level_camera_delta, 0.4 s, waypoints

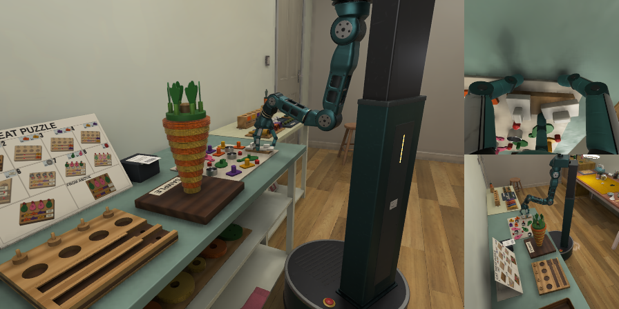R 139 405 1383, -8 99 -13, 57 -6 -82, 83, tips 0 -43 152, 34 20 152, -57 33 151. Base. Camera 1185, -1 30 95, 100 3 0

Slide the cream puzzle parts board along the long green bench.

R564507457501498497486t500500501i499500500m511494501 B500500500
